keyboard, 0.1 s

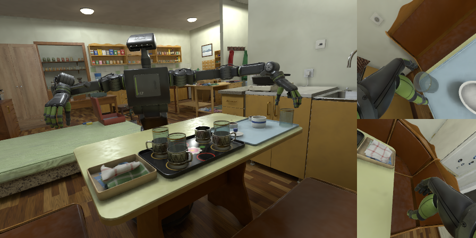R -506 173 779, 1 99 -14, 13 -14 -98, 60, tips 15 10 125, 21 84 125, 4 85 126, -12 84 122, -28 87 109. L 568 201 1000, 0 100 1, -50 -1 86, 92, tips 15 7 124, 24 -100 125, 7 -100 125, -10 -40 66, -22 -39 59. Base. Camera 328, -2 23 97, 100 7 0

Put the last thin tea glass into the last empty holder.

L> a1 f6
